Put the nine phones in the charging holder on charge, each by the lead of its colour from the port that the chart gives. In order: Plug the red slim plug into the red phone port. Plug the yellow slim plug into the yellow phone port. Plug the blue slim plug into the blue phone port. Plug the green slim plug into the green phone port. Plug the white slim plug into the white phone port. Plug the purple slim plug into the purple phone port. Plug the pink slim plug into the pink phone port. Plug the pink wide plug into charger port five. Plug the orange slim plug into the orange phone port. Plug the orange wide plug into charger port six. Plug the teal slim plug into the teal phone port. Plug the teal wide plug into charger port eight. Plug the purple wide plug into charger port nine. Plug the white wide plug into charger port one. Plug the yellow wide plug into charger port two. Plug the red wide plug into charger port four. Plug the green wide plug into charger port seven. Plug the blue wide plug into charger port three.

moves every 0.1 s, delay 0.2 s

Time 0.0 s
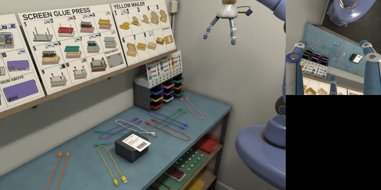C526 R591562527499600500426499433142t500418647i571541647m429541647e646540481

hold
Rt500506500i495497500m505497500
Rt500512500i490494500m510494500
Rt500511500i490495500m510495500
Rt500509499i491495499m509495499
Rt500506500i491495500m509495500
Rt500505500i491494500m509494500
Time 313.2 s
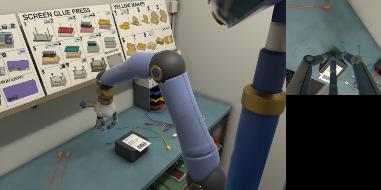C526 R450648468489597521553488584016t500484646i514508647m486508647e508556402

R456530485500504501500
R457533489501502501500
R458534492502500502500
R463531495
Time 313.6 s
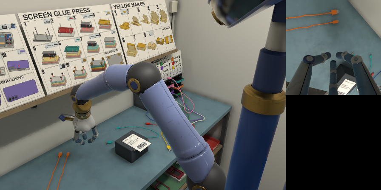C526 R430661460492598520560488579016t500484646i514508647m486508647e492566403

R469526497502500502500
R477520498
R484514498502499501500
R492507500
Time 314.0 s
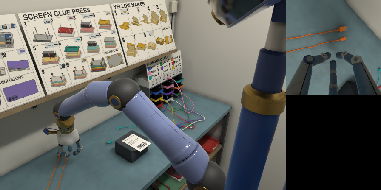C526 R414674458491597523561487579016t500484646i514508647m486508647e481577404

hold
R500499500500500501500
hold
hold
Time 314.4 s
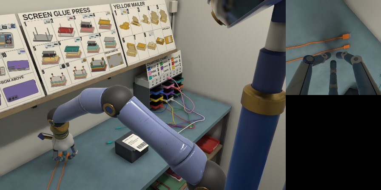C526 R411677457490597524560487579016t500484646i514508647m486508647e480579404

hold
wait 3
R496508504500502500500
R493517508500504500500
R493519508500504500500
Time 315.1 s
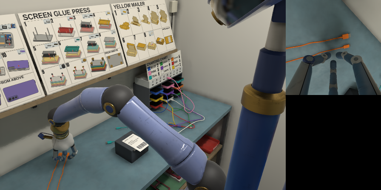C526 R411677457490597524561487578016t500484646i514508647m486508647e479580404

R495515505
R497508502
hold
hold
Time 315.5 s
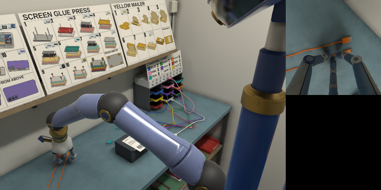C526 R408685460491597524564487576016t500485646i514508647m486508646e475586406

hold
R500501501500501500500t500501501i497498500m502499500
Rt500504501i495497500m504498500
R501501500500499500500
R507501498500496500500t500505500i495497500m504497500
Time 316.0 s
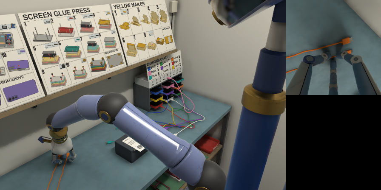C526 R408685460491597524564487575014t500486646i513507647m487508647e475587406

R514501496500492500500t500505500i495497500m504497500
R522500493500486500500t500504500i495497499m504498500
R527500491500482500500t500504500i494497499m504498500
R529501489500481500500t500505500i494496499m504497500
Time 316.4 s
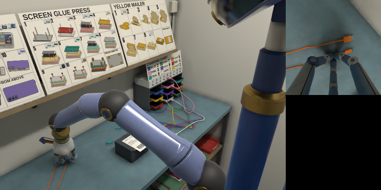C526 R412685459489597523557487581001t500493646i508504647m492505647e480580406

R530501489500480499500t500505500i494496499m505497500
R530501488499479499500t500506499i493496498m506496499
R528502488499479499500t500504498i494496497m504497498
R525502488499481499500t500508496i488492493m508494495
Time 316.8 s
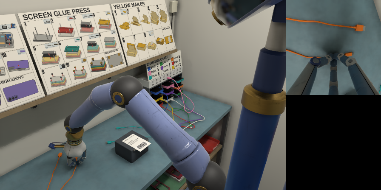C526 R425684454482596520530486594000t500495648i507505650m494505648e490570408

R521502489499483499500t500511494i484490490m512491492
R516502492499487499500
R511501495499491499500t500510495i485491491m511492493
R506501497499495499500t500504497i491494494m506495495
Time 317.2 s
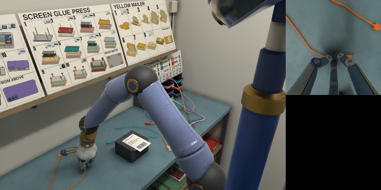C526 R435684448477596514502486599000t500495648i507505650m495505648e499565411

Rt500494498i501500496m496500497
Rt500487499i508504497m490504498
Ri509505498
Rt500491501m493504501
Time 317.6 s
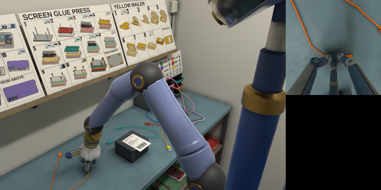C526 R437685448477597512497487599001t500492646i507504647m493505646e500565412

Rt500493501
Rt500494501
R500500500
R500494500
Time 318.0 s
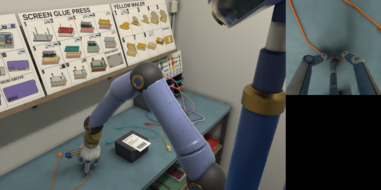C526 R437685448478597512497487599019t500483646i516509646m486509646e500565412

R499487502499502499500
R492483508496510494500t500501500
R485484515493518488500t500502500e482515505
R484489517491520487500t500502500
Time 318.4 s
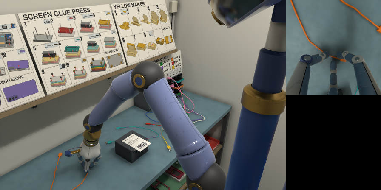C526 R435680449482598510503490599022t500479647i516509646m485509647e500564411

R487493515491519489500
R490496511493515492500t500501500
R492498508495510495500
R496499504
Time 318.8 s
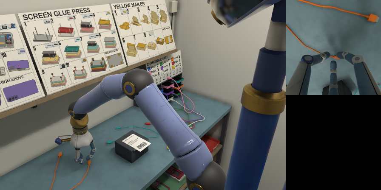C526 R431676455499600501527500596021t500481647i516509646m485509647e491575416

R499499501500501499500
R500499500
hold
hold
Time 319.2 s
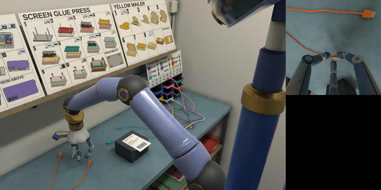C526 R429676456503600497534502594020t500482647i516509646m485509647e489577417

hold
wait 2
R503500502500508500500
R506501503500516500500
R509501504500525500500
